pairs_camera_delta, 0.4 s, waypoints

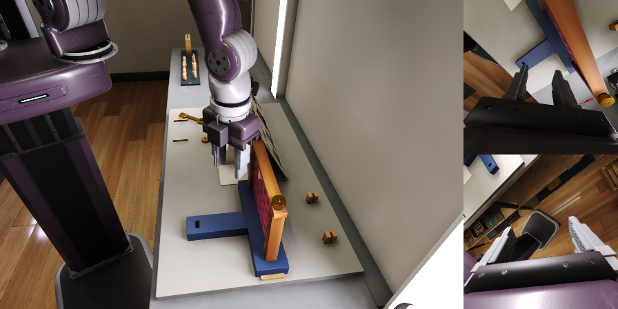R -469 72 350, 42 64 64, -27 76 -59, 94. L -3 21 576, -1 77 64, 78 41 -48, 43. Base. Camera 602, 1 -77 -64

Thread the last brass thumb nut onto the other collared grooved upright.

R: position x=+0 y=+0 z=+0 rotation rx=-0.1 ry=+0.0 rz=+0.0 | L: position x=-38 y=-28 z=+92 rotation rx=+0.8 ry=-24.5 rz=-20.5 | base forward=+0 left=+0 turn_left=+0.0
